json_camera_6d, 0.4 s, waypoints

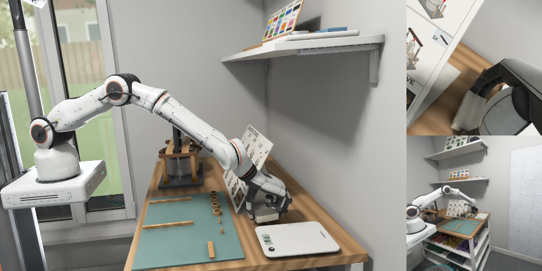R 219 271 1077, 4 93 38, 97 -12 22, 74, tips 21 18 177, 33 113 178, 9 113 177, -14 58 81, -31 59 73. Base. Camera 554, -8 -97 -21
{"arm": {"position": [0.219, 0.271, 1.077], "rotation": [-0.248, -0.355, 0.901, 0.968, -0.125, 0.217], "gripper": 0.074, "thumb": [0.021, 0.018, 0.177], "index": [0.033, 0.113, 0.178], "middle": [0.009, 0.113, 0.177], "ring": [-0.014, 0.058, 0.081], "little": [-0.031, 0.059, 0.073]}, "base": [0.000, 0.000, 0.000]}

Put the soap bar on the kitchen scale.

{"arm": {"position": [0.240, 0.260, 0.999], "rotation": [-0.135, -0.360, 0.923, 0.989, -0.098, 0.107], "gripper": 0.059, "thumb": [0.023, 0.055, 0.170], "index": [0.032, 0.093, 0.175], "middle": [0.008, 0.093, 0.173], "ring": [-0.015, 0.060, 0.079], "little": [-0.031, 0.060, 0.072]}, "base": [0.000, 0.000, 0.000]}
